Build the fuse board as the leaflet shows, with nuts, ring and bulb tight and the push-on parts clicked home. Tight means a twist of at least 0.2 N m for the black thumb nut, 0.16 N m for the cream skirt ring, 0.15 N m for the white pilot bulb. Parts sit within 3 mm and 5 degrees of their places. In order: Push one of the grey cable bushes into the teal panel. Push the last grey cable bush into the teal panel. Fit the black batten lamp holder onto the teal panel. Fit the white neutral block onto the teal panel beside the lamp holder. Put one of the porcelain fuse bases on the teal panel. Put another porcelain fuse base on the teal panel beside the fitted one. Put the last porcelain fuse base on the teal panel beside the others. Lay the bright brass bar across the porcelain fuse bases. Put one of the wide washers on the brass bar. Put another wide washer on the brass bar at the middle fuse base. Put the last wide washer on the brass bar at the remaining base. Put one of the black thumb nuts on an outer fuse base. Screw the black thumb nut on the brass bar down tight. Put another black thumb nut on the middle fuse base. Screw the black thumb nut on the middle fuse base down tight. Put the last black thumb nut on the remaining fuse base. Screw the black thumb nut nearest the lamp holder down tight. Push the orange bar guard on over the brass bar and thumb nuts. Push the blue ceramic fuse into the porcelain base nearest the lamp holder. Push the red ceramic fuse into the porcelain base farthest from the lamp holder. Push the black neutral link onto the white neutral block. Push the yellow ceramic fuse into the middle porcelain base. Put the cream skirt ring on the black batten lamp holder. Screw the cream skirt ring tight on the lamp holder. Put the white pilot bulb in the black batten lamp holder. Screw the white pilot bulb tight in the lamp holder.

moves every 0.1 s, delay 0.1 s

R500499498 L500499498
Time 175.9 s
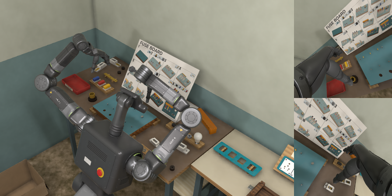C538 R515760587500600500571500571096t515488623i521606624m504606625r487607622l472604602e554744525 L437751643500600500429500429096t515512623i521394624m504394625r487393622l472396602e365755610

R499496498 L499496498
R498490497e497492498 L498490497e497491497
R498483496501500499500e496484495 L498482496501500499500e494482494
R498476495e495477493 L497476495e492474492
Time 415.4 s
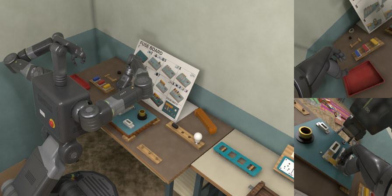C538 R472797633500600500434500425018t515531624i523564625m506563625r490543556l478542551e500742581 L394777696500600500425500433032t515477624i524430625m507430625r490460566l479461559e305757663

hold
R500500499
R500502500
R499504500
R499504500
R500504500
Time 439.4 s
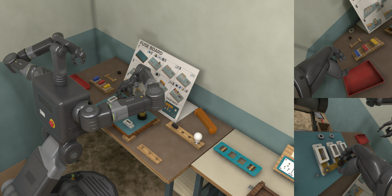C538 R472800633500600500401500516031t515524625i523570626m506570625r490540566l479539560e513744561 L394777696500600500425500433032t515477624i524430625m507430625r490460566l479461559e304756663

R499503499500445499500e469500543
R500501498500452499500t500501500i501499500m501499500
R501500498500468498500t500505500i501496500m501495500
Rt500505500i500495500m500495500
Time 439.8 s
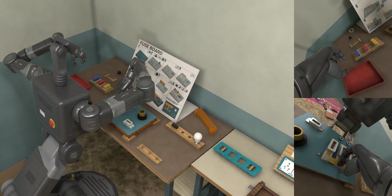C538 R471800634498600500426499433029t515524625i523568625m506568625r490540566l479539560e501745579 L394777696500600500425500433032t515477624i524430625m507430625r490460566l479461559e305756663

R501500499500509498500t500505500i500495500m500495500
R501499499500528499500t500500499i500495500m500495500e514499484
R501500498500544500500t500499500i500495500m500499500
R501500498500554500500t501505499i499498499m500498499e529498460
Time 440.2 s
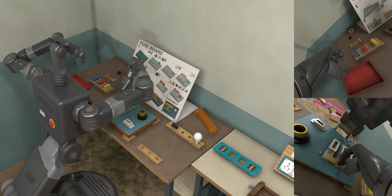C538 R472801634500600500422500437020t515528625i524563626m506563626r490540566l479539560e502745578 L394777696500600500425500433032t515477624i524430625m507430625r490460566l479461559e305756663

R501499499500560500500t502512498i499497499m500496498r500500497l500501498
R501499499501561500500t502517496i499495498m499493497l501500497e527490451
R500499499501558500500t501514496m499491496r500500497l501501497
R500498499501556500500i499493498m499490496r500500497l501501497e515477461
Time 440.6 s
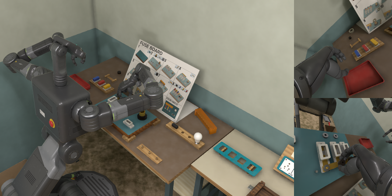C538 R472801633500600499401500512017t515531624i524562625m506564626r490540564l479539558e513743560 L394777696500600500425500433032t515477624i524430625m507430625r490460566l479461559e305756663

R501498500501550501500r500500497
R501498499501541501500r500500497l500500498e501465483
R501498499501533500500r500500497l500500498e495458492
R501498499501530499500
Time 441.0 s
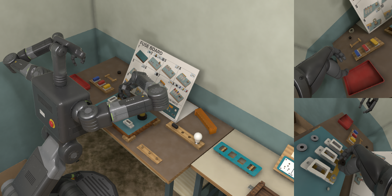C538 R471801633500600499427500569017t515531624i524561625m506564625r490540561l479540555e517733548 L394777696500600500425500433032t515477624i524430625m507430625r490460566l479461559e304756663

R502499499501529499500r500501497l500501498e482449507
R502499499501527500500e482458509
R502499498500524500500e491482505
R502499498500523500500r500501499l500501499e503507499
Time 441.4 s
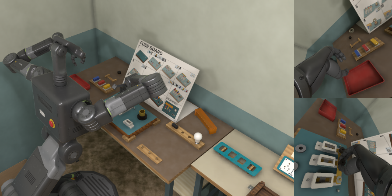C538 R471801634500600500466500594017t515531624i524561625m506564625r490541557l479541552e511715550 L394777696500600500426500433032t515477624i524430625m507430625r490460566l479461559e304756663

R502499498500524500500e510521496
R502499498500528500500e511530500 Le501501500
R502499498500538499500r499502499
R502499498500548499500
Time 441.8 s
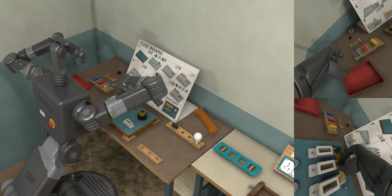C538 R471801634499600500500500600017t515532624i524562626m506564626r490542556l478542551e514721549 L394777696500600500425500433032t515477624i524430625m507430625r490460566l479461559e305756663

R501499498500555499500
R502499498500559499500e477502547
R502499498500561499500
R501499498499560499500t498512497i498492497m500490496e470504547
